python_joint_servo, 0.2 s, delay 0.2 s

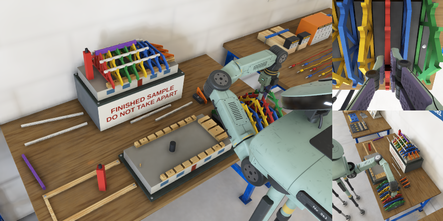R joints 4 110 86 91 70 93 -95, 559 -417 126, 0 0 -100, 0 -100 0, 7. Torso joints 616. Base. Camera -60 701 1062, 57 -46 -68, -58 -81 7
arm.servo_j([0.064, 1.919, 1.505, 1.583, 1.221, 1.628, -1.665])
arm.gripper.move(0.007)
torso.move(0.616)
base.move(0.000, 0.000, 0.000)

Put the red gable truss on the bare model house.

arm.servo_j([0.083, 2.017, 1.428, 1.469, 1.134, 1.745, -1.618])
arm.gripper.move(0.000)
